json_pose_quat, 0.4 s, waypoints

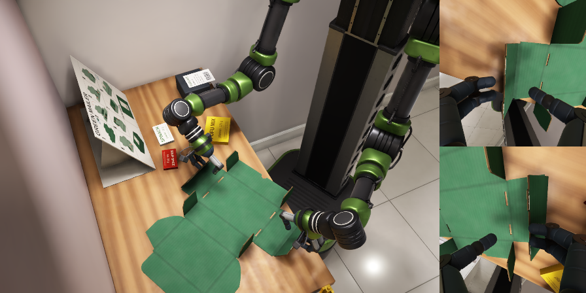R 527 -172 73, 0 23 -97, 1 -97 -23, 47, tips 0 -32 129, 12 31 131, -12 32 131. L 534 188 71, 0 -23 -97, 1 -97 23, 48, tips 0 32 129, 12 -33 132, -12 -32 131. Base. Camera 1060 364 1158, -46 -41 -79, -66 75 -1
{"right": {"position": [0.527, -0.172, 0.073], "rotation": [0.118, -0.993, -0.005, 0.000], "gripper": 0.047, "thumb": [0.000, -0.032, 0.129], "index": [0.012, 0.031, 0.131], "middle": [-0.012, 0.032, 0.131]}, "left": {"position": [0.534, 0.188, 0.071], "rotation": [0.118, 0.993, 0.005, -0.001], "gripper": 0.048, "thumb": [0.000, 0.032, 0.129], "index": [0.012, -0.033, 0.132], "middle": [-0.012, -0.032, 0.131]}, "base": [0.000, 0.000, 0.000]}

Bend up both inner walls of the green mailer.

{"right": {"position": [0.528, -0.217, 0.064], "rotation": [0.097, -0.995, -0.005, 0.002], "gripper": 0.049, "index": [0.012, 0.033, 0.132], "middle": [-0.012, 0.034, 0.131]}, "left": {"position": [0.534, 0.232, 0.063], "rotation": [0.096, 0.995, 0.004, 0.000], "gripper": 0.047, "thumb": [0.000, 0.033, 0.129], "index": [0.012, -0.031, 0.131]}}
